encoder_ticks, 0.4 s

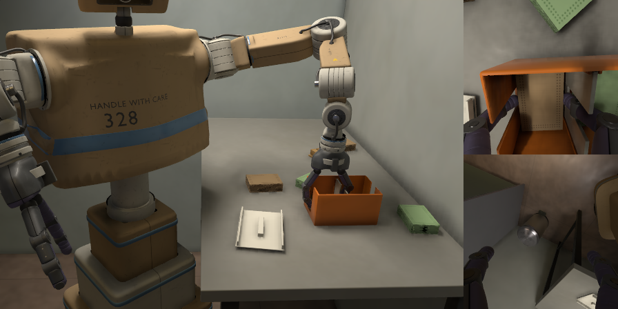R joints 111 67 -82 137 -84 3 2, 375 -312 176, 41 17 -90, -87 38 -33, 126, tips 0 -72 146, 0 72 147. L joints 114 45 -126 108 -66 8 21, 379 338 36, 0 0 -100, 62 78 0, 56, tips 0 37 146, 0 -36 147. Torso joints 440. Base. Camera 865 -462 533, -67 64 -38, 68 73 3
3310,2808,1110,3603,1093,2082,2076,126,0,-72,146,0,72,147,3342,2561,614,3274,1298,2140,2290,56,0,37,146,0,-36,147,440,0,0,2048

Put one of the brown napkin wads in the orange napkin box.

3359,2749,1041,3596,1105,2099,2028,100,0,-58,146,0,55,147,3340,2561,614,3275,1299,2138,2291,42,0,36,146,0,-35,147,438,0,0,2048
